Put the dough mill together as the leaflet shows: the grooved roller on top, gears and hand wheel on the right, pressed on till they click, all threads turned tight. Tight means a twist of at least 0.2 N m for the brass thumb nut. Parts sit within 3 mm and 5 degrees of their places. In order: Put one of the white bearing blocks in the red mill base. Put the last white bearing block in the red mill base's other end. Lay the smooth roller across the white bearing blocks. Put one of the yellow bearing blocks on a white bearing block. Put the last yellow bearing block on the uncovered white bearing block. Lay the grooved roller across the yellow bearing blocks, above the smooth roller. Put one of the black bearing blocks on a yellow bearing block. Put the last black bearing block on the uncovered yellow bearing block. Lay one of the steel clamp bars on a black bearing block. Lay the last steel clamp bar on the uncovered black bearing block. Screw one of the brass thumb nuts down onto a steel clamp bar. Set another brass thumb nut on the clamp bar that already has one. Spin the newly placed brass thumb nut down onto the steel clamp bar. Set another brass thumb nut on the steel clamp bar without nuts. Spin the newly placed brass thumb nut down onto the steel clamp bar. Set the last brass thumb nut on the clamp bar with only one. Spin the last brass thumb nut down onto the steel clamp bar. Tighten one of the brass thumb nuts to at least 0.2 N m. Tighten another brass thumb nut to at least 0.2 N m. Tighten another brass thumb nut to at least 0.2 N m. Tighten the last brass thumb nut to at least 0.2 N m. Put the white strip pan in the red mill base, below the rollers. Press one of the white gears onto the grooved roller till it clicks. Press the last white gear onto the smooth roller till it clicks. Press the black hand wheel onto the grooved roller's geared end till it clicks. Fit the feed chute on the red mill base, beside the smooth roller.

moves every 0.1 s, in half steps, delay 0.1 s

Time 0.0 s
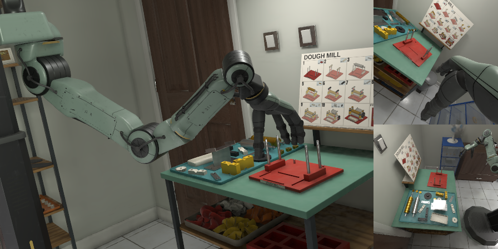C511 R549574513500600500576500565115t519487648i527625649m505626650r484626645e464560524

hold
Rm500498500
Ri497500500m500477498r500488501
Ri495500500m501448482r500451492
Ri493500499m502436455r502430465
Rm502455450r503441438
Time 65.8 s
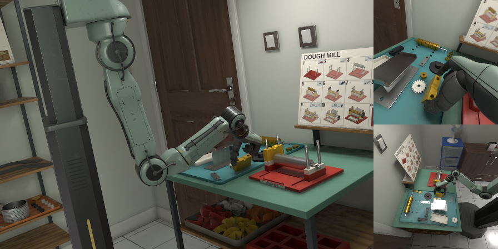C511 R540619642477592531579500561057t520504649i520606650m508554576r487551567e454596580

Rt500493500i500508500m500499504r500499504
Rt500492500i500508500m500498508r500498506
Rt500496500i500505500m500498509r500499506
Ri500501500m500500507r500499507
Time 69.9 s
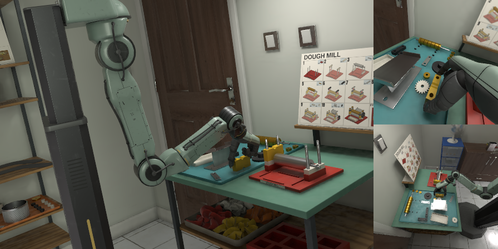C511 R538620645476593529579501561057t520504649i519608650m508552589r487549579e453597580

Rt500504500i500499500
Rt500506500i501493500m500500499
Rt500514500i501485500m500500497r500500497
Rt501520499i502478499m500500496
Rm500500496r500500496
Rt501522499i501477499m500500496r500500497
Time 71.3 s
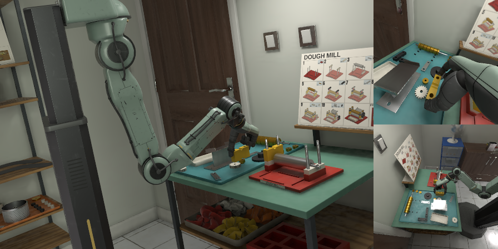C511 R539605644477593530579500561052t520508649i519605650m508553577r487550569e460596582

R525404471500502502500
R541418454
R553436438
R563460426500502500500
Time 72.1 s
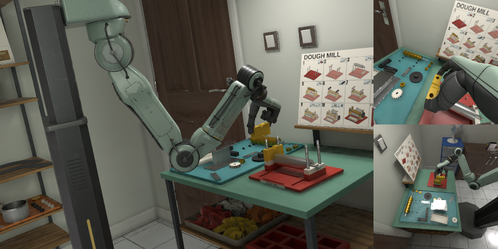C511 R562584617477593530581500559052t520508649i519605650m508553576r487551568e487587577

R569496419
R569496419498502500500
R569496419498504500500
R569496419
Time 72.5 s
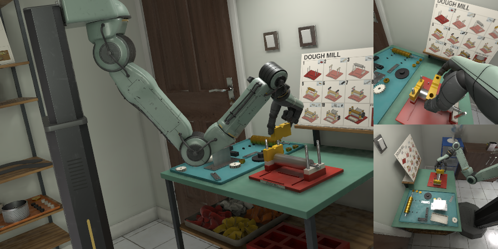C511 R578583599477592531582501557052t520508649i519605650m508553576r487551568e498581569

R567496419498504498500
R565496421
R561498426
R549502443498502498500
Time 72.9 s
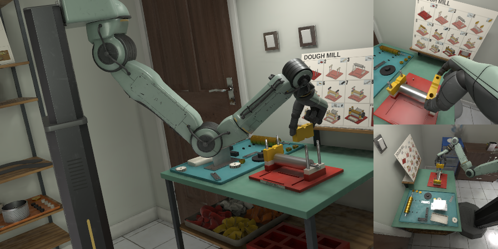C511 R590583584478592531583501556052t520508649i519605650m508553576r487551568e506574563

R534506462498504498500
R516504482
hold
hold
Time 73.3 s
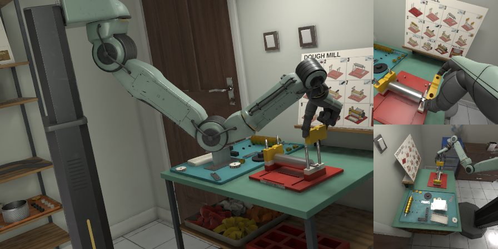C511 R597584577479593531584501555052t520508649i519605650m508553576r487551568e511569558

hold
hold
hold
hold
R490500515
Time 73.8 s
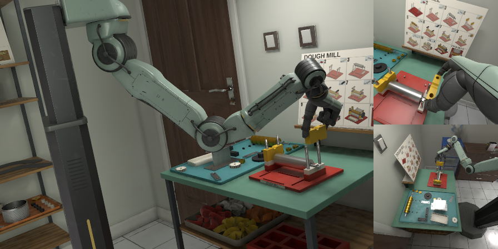C511 R597584577479593531584501555052t520508649i519605650m508553576r487551568e511570558

R481502526500498500500
R486508521
R495514509
R498518502
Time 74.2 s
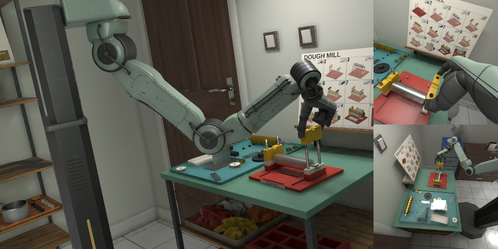C511 R594586581479593531583501555052t520508649i519605650m508553576r487551568e509572560

R500518500
R500516500
R498514500
R500514500
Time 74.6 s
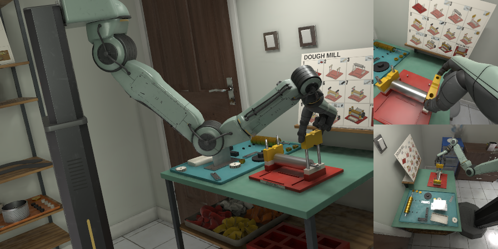C511 R594589581479593531583501555052t520508649i519605650m508553576r487551568e507573561

R500514500
R500510500
hold
hold
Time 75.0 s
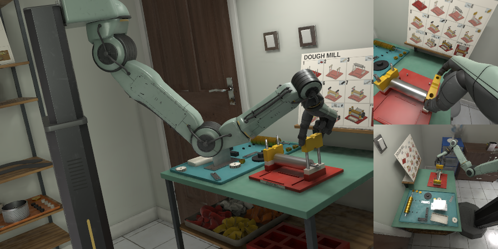C511 R594592581479593531583501555052t520508649i519605650m508553576r487551568e507574561

hold
R500518500
R500538500
R500552502
R500556500
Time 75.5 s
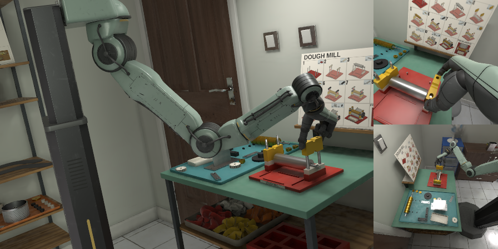C511 R594597581479593531583501555052t520508649i519605650m508553576r487551568e505575561

R500552500
R500540500t501517499i502483500r500501500
R500522500t500506500i500494500
Rt500499500i499500500r500499500
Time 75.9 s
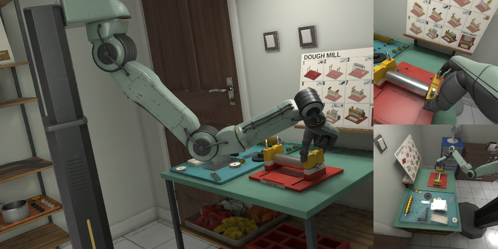C511 R594607581478593531583501556053t520507649i520605650m508553576r487551568e503577562

Ri500501500r500499500
Rt500499500
Ri500501500
Rt500497500i500503500
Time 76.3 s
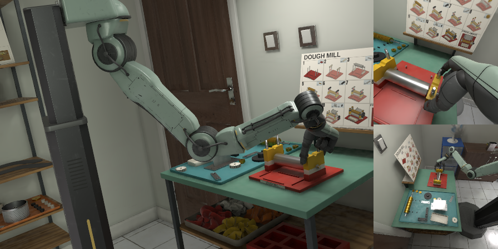C511 R594608581479593531583501555056t520505649i519607650m508553576r487550568e502577562

Rt500493500i500507500m500499504r500499503
Rt499493500i500507500m500500507r500499506
Ri500504500m500500507r500498508
Rt500499500m500500507r500499507
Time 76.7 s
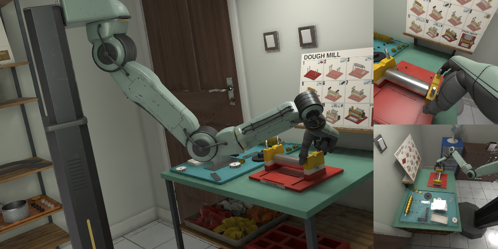C511 R594608581479593531583501555067t519498649i519614650m508553583r487549574e502577562

Rm500499506r500500505
Rr500500503
Rm500500503r500500502
hold
R500496500r500500501
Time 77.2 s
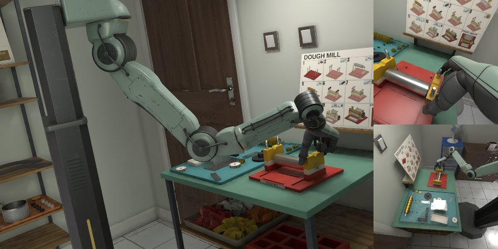C511 R594608581479593531583501555066t519498649i519614650m508552589r487548579e502577562

R500476500
R500452500
R500428500
R500410502t500502500i500498500
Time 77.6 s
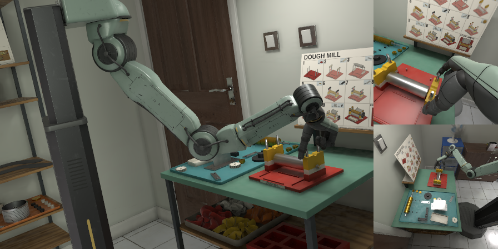C511 R594600581479593531583500555066t519498649i519614650m508552590r487548580e503576562

R499406510t500505500i500494500
R497416524t500508500i500491500
R492454557496498500500t500510500i500490500
R488492589494498497500t500511500i500490500
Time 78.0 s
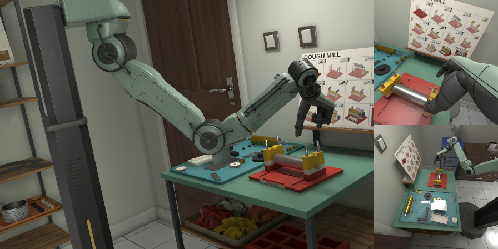C511 R594582584480593530583500555056t520504649i519606650m508552590r487548580e509572562

R486514605492498495500t500511500i500489500
R486516605492498495500t500510500i501489500
R485516603494498495500t500508500i500495500
R487516603494498495500t500502500i500497500
